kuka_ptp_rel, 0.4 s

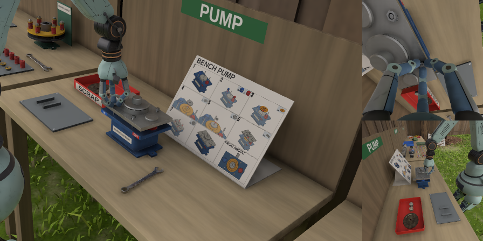R joints 2 11 121 -5 37 -121, 399 -32 142, 7 -6 -100, -53 84 -9, 10, tips 0 -14 147, 11 5 147, -10 6 147. Torso joints 287. Base. Camera -324 -1022 758, 64 60 -48, 73 -68 12

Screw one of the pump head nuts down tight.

PTP_REL {A1 -0.05, A2 0.20, A3 -0.36, A4 -0.34, A5 0.56, A6 46.51}
GRIP(0.0)
SET_thumb({thumb_x 0.0, thumb_y 1.3, thumb_z 0.3})
SET_index({index_x -1.0, index_y -0.6, index_z 0.0})
SET_middle({middle_x 1.5, middle_y -1.6, middle_z -0.6})
